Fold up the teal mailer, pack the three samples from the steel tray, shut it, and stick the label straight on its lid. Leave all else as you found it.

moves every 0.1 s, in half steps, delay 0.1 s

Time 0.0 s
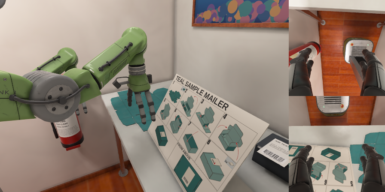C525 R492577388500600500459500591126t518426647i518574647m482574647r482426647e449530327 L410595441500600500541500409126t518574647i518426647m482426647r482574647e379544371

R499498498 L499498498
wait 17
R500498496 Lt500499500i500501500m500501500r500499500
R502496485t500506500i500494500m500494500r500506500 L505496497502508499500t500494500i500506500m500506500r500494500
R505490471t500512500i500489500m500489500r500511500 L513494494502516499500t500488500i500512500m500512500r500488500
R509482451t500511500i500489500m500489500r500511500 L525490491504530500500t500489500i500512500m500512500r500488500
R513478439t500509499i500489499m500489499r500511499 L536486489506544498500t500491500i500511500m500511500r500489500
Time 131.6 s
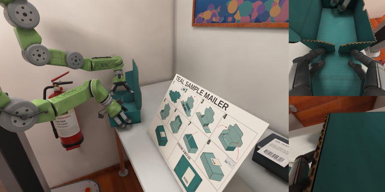C525 R473616429556582510482500598005t518486629i518507626m482506628r482485628e399556357 L457610491512577437402500481067t518543646i518460646m482459647r482541647e398541477

L505500480494500500500t500503500i500496500
L506500470i500496500m500497500r500503500
L508502458500500500500
L508502450t500501500
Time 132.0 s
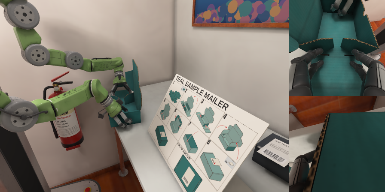C525 R473616429556582511482500598005t518486629i518507626m482506628r482485628e399556357 L458610486512575435402500481074t518546646i518456646m482455647r482545647e398541476

L507504448504500501500i500498500r500501500
L509502455m500499500r500501500
L508502463503500499500
L504500482503500499500
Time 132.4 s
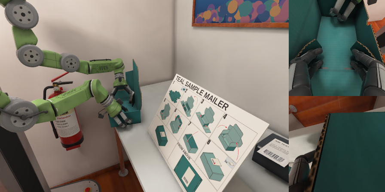C525 R473616429556582510482500598005t518486629i518507626m482506628r482485628e399556357 L460611476512576437402500481074t518545646i518455646m482454647r482546647e396543469

L498498506502500501500
L492496535504500501500
L488496561508500503500t501502500
L485490582514500503500
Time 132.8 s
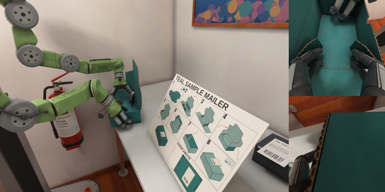C525 R473616429556582510482500598005t518486629i518507626m482506628r482485628e399556357 L459611480512578439402500481075t518546646i518455646m482454647r482546647e395543469

L484480592518500504500r500501500
L483466583521500505500t500501500i500498500m500498500r500502500
L486448567526500505500
L490452541522500503500e495488496
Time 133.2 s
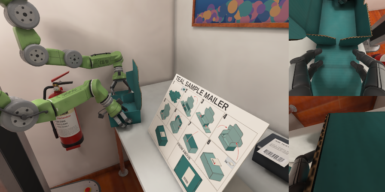C525 R473616429556582510482500598005t518486629i518507626m482506628r482485628e399556357 L456605499510586450402500481078t519547646i518454646m482453647r482547647e397539475

L497476516512502502500i500499500e499498496
Le503500499
L501500498
R500500500500500500500
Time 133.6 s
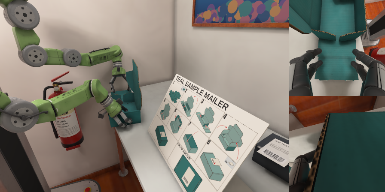C525 R473616429556582510482500598005t518486629i518507626m482506628r482485628e399556357 L455601503509590457402500482079t519548646i518453646m482452647r482548647e396538475

hold
hold
hold
hold
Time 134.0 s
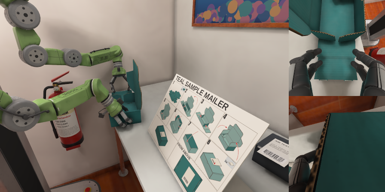C525 R473616429555583510482500598005t518486629i518507626m482506628r482485628e399556357 L455601503508590456402500482079t519548646i518453646m482452647r482548647e396538475

R496508494502500494500 L496488505506500502500
R494516492503500491500 L494480511510500501500
L496484507
L497494501
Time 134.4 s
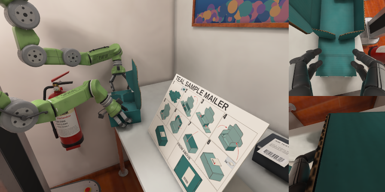C525 R473616429557581511482500598005t518486629i518507626m482506628r482485628e399556357 L455598504508591460402501482079t519548646i518453646m482452647r482548647e396537474

R497518490
hold
R500500500500500500500
hold
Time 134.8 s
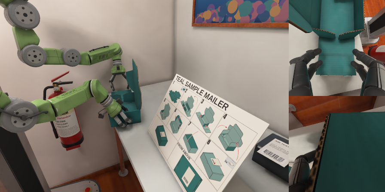C525 R473616429556582511482500598005t518486629i518507626m482506628r482485628e399556357 L455598505508591460402501482079t519548646i518453646m482452647r482548647e396537474

R500498500
hold
hold
R499498497500500500500
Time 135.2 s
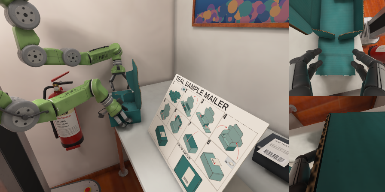C525 R473616430556582510482500598005t518486629i518507626m482506628r482485628e399556357 L455598505508591460402501482079t519548646i518453646m482452647r482548647e396537474

hold
hold
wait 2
Rt500508495i500491494m500487492r500512494
Rt500501500i500499500m500498500r500502500
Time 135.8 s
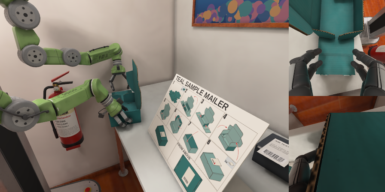C525 R473616430556583510482500598005t518486629i518507626m482506628r482485628e399556357 L455598505508591460402501482079t519548646i518453646m482452647r482548647e396537474

Rt500499500i500501500m500501500r500499500
Rt500498500i500502500r500498500
Rt500498499i500502499m500502499r500498499
Rt500498500i500503500m500502500r500498500
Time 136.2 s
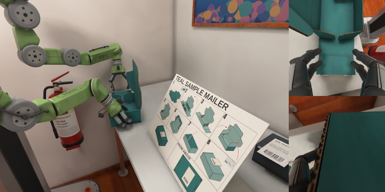C525 R473616430556583510482500598009t518484630i518508627m482508628r482483628e399556357 L455598505508591460402501482079t519548646i518453646m482452647r482548647e396537474

Rt500492501i500511502m500513501r500492501
Rt500488502i500517503m500519502r500486503
Rt500485503i500520504m500522503r500482509
Rt500490502i500515503r500488506
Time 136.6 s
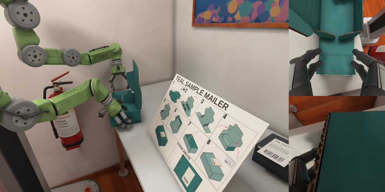C525 R473616430556583510482500598030t518474631i518520629m482521630r482474630e399556357 L455598505508591460402501482079t519548646i518453646m482452647r482548647e396537474

Ri500509502r500495502
Rt500499500r500501497
Rt500500499
Ri500501500
R499502497501500498500r500500499
R496504492502500494500
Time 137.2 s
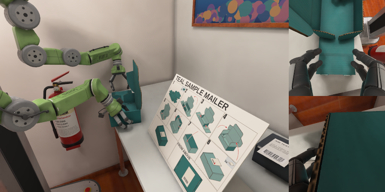C525 R473616430555583510482500598049t518467632i518532631m482532631r482467632e399556357 L455598505508591460402501482079t519548646i518453646m482452647r482548647e396537474

R497502490503500492500
R497496490i500501501
R498490493
R499484497500500500500
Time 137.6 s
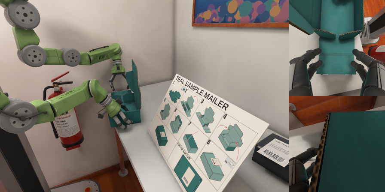C525 R473615429558581511482500598049t518467632i518532631m482532631r482467632e398556356 L455598505508591460402501482079t519548646i518453646m482452647r482548647e396537474

R497484501501500504500
R495492503498500512500
R493500502497500520500
R490502503495500526500
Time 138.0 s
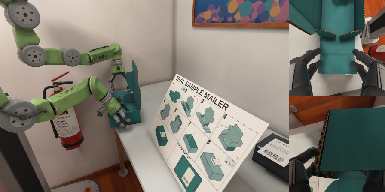C525 R473613429554583510482500598050t518467632i518533632m482532631r482467632e399555357 L455598505508591460402501482079t519548646i518453646m482452647r482548647e396537474

R490502503495500528500
R490502503495500526500
R491502501495500526500
R490502503495500528500
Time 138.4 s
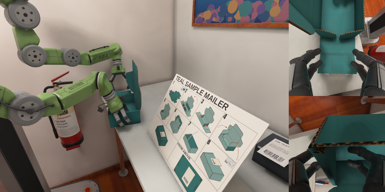C525 R470614430537593507482499598050t518467632i518533632m482533631r482467632e403553362 L455598505508591460402501482079t519548646i518453646m482452647r482548647e396537474

R489504502495500528500 L500494500
R490504503495500528500 L501486504502500501500
R491502501495500528500 L503472510506500502500
R491502501495500526500 L505456516508500503500
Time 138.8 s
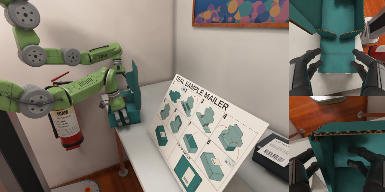C525 R468616431518598504482500598050t518467632i518533632m482533631r482467632e409550368 L455597505508592461402500482079t519548646i518453646m482452647r482548647e396536475

R491504501497500522500 L507452517508500503500
R494508500497500514500 L504462512506500502500
R496512499499500508500 L502476507504500501500
R498516499
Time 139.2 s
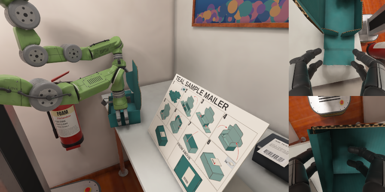C525 R466617431502600501482500598050t518467632i518533632m482533631r482467632e414548372 L456589509506594466402500481079t519548646i518453646m482452647r482548647e398531476

R499520497
R499518497 L499498497
R499518496
Rt500501500
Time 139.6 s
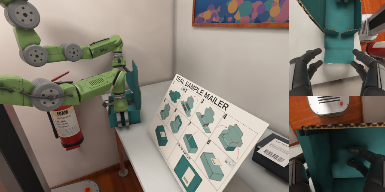C525 R466620432501600502482498598050t518467632i518532630m482532630r482467632e415548373 L456587510506594466402500481079t519548646i518453646m482452647r482548647e398531476

Rm500501502
Rm500502502r500501500
Rt500502500i500502503m500502503
hold
Ri500502504 L501500498
Rr500502500 L505508497498500499500
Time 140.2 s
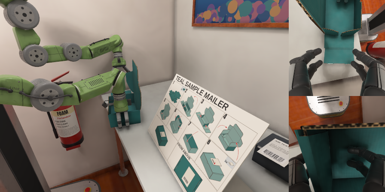C525 R466620432501600502482498598049t518467632i518532630m482532630r482467631e415548373 L456587510506594466402500482079t519548646i518453646m482452647r482548647e398531476

Ri500503504m500503503 L511518493496500499500
Rt500502500i500503504m500503503 L520530484488498498500
Rm500503503 L527536471480496497500
Ri500503505m500503504 L529526459474498495500
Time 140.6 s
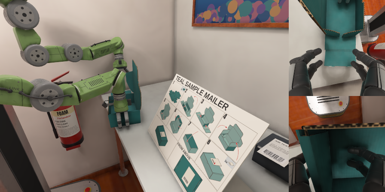C525 R466620432501600503482497598049t518467632i518532630m482532631r482467632e415548373 L458591508507592462402500481079t519548646i518453646m482452647r482548647e400532477

L523514451473500493500
Ri500504505 L503506454477500494500
Rt500502500m500504504 L481500464484500497500
L468490470489500496500
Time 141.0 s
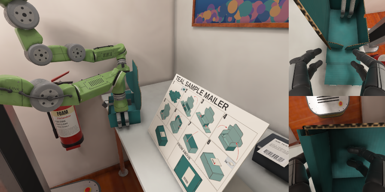C525 R466619432500600503482497598049t518467632i518532631m482532631r482467632e415548373 L462595498510583446402499481079t519548646i518453646m482452647r482548647e402532479

L466480469491500497500
Ri500505504m500505503 L475468462490500499500
L487458451489500501500
Rt500502499r500502500 L505462442492492499500e478492465
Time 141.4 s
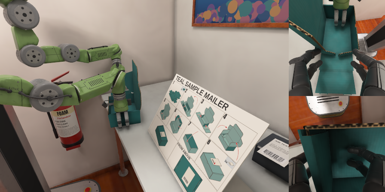C525 R466619432500600503482497598049t518467632i518532631m482532632r482467632e415548373 L456591491513579440402500480081t519548646i518451646m482452647r482548647e395531474

Re501504504 L523472438496484499500e477516461
R497518495e501500504 L541486440498476499500e483526463
Rm500506503 L554496446497472501500i500501501
Ri500505504 L561502457498470499500i500500501
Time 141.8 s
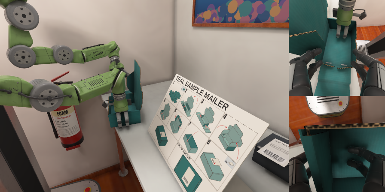C525 R466619432501600503482497598049t518468632i518532631m482532632r482467632e415548373 L460584479520577440405500468079t519548646i518453646m482452647r482548647e390532466

L561502470498472499500i500499501
L546502482498478499500i500497500
L529500491501488498500
L507500498501498498500i500495500
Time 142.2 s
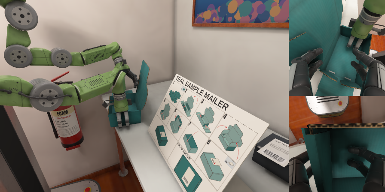C525 R466619432501600503483497598050t518468632i518534631m482533632r482468632e415548373 L472585472531577444413499450076t519548646i518456647m482452647r482548647e390535462

Ri500504504r500501499 L487500506500506500500i500493500
Ri500503504 L463498517500518500500
Rt500499500 L442498527500528500500i500493499
L428498537502532501500i500494499
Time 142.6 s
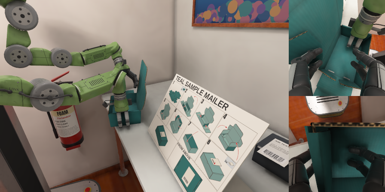C525 R466619432501600504483497598050t518469631i518535632m482533632r482468632e415548373 L470584473529577443411500454078t519548646i518453647m482452647r482548647e390535463

Ri500502504 L421498547504534501500
L426498564508528503500
Rr500500499 L437498580513522504500i500501500
Ri500501504m500505502r500500499 L465502585523514508500i500503500
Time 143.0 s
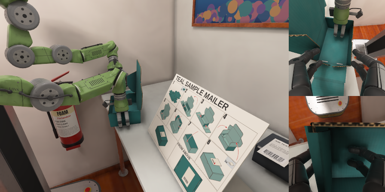C525 R466619432500600504483497598051t518468631i518534632m482533632r482468631e415548373 L454584483517578440403501474084t519548646i518448646m482452647r482548647e389531467

Rr500499500 L493508584533506509500i500504500
Rr500500501 L508510577535502510500
Ri500501504 L511508567533500507500
L509504549526500505500
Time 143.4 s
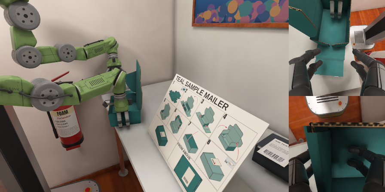C525 R466619432500600503483497598050t518468631i518534632m482533632r482467631e415548373 L451586501509589456402500480080t519548646i518451646m482452647r482548647e393531472

Ri500501504 L504502531518502504500
L501500517
hold
Ri500500504 L500500500
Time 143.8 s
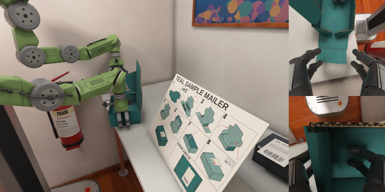C525 R466619432500600503483497598050t518468631i518534632m482533632r482467632e415548373 L452587509506594467402499481080t519548646i518452646m482452647r482548647e395532474

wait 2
Lt500504501i500497501m500497500r500504500
Lt500512502i500489502m500489501r500512501
Rm500504501 Lt500518502i500480502m500480501r500520501
Rr500501499 Lt500521500i500479500m500478500r500522500
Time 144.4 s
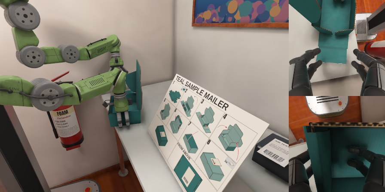C525 R466619432500600503483497598050t518468631i518533632m482533632r482467632e415548373 L452587510506594468402500480088t519552647i518448647m482449647r482552647e395532474

Ri500500503 Lt500513499i500485499m500484499
Lt500509498r500507499
Li500498499
Rr500502500 Lt500502499
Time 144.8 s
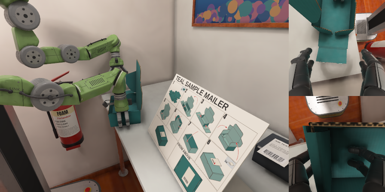C525 R466619432500600503483497598050t518468631i518533632m482534632r482467631e415548373 L452587510506594468402500480126t519572647i518426647m482426647r482573647e395532474

Lt500495500i500502500m500502500r500498500
Rm500502501 L501500498501502498500t500489500i500507500m500508500r500493500
L500502500501508498500t500488500i500511500m500512500r500489500
L499506502503516497500t500490499i500511499m500510499r500490499
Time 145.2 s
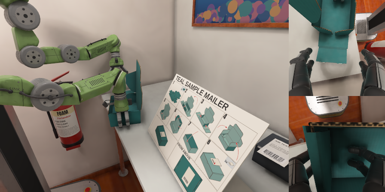C525 R466619432500600503483497598050t518468631i518533631m482534632r482467631e415548373 L452587510506594468402500481124t519569647i518429647m482429647r482571647e395532474

Ri500499503 L501508503504524493500t500493500i500510499m500510499r500490499
Rm500501502 L503510503503528491500t500494500i500511500m500510500r500490500
L503508503503532491500t500495500i500512500m500512500r500488500
L501510503503534491500t500495500i500512500m500512500r500488500
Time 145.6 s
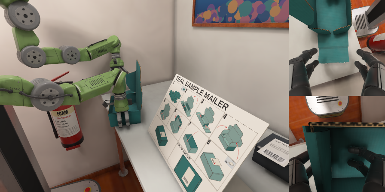C525 R466619432500600503483497598050t518468631i518533631m482534632r482467631e415548373 L453589511505595469400505497099t519558647i518443647m482443647r482557647e396534475

L501510503503534491500t500494500i500512497m500511498r500489498
L503510503505534491500t500493500i500512491m500512492r500488492
L503510503505534491500t500492500i500513486m500512487r500487487
L501510503503534491500t500492497i500505493m500507491r500493491
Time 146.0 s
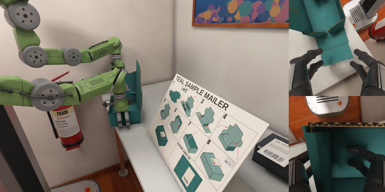C525 R466619432500600503483497598050t518468631i518533631m482534632r482467632e415548373 L453591512504595470403511523076t519550647i518459644m482458644r482543644e397537475

Rm500501501 L501508503503534491500t500491493i500504493m500504493r500496493
Rm500500501 L501508503505532491500t500491491m500502496r500498496
L503510503505532491500t500492491
L503510505503534491500t500496494
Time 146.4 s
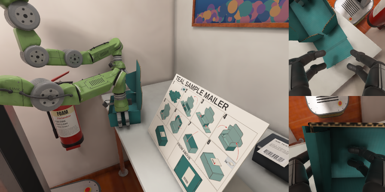C525 R466619432500600503483497598050t518468631i518533631m482534632r482467632e415548373 L453594513503596472413517547056t519539641i518467633m482466633r482534633e398539476

Rt500499500 L501510504503534491500t500497494
Rt500499501 L501510503505534491500t500498498i500502499m500502499r500498499
Rr500503500 L501508503505534491500t500496502i500507498m500507498r500493498
L503508503503534491500t500499500i500499500m500500499r500501500
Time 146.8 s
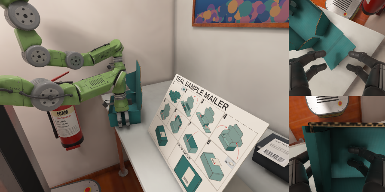C525 R466619432500600503483497598050t518467632i518533631m482533632r482467632e415548373 L454596514503596473430521568050t519534633i518468632m482467632r482532632e398542476

Rt500501499 L503510503503532491500t500500498i500498501m500498501
Rt500501499m500499501 L501510503503532491500i500496501m500496501r500504501
L501508503505534491500
L503510503505534491500
